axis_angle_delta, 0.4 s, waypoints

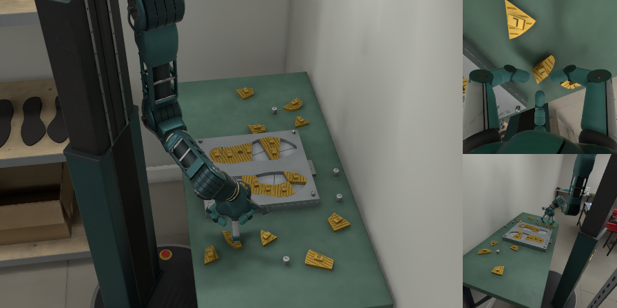R 291 -93 46, 0 1 -100, -57 -82 -1, 38, tips 0 -27 136, 24 14 136, -24 14 136. Base. Camera 629 -1075 1339, -24 67 -70, 94 33 0

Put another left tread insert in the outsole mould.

position: 0.0 -0.6 -1.0; rotation: -0.30 -0.11 -0.95 1.6; thumb: 0.0 -0.1 0.0; index: 0.1 0.1 0.0; middle: 0.0 0.0 0.0
base: 0.0 0.0 0.0
